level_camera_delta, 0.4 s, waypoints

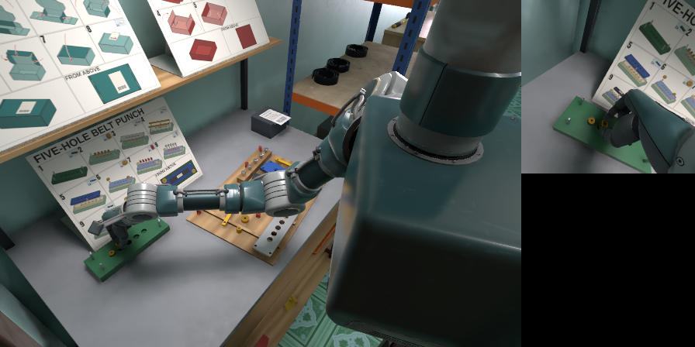R -363 686 495, -12 98 -13, -79 -2 61, 3, tips 15 32 124, 16 57 126, 6 45 63, -10 42 56, -22 42 51. Base. Camera 736, 2 66 75, 100 -3 0

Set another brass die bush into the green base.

R501501501501501500497t502519494i503481493m500500501r500500500l501499501 B500500500
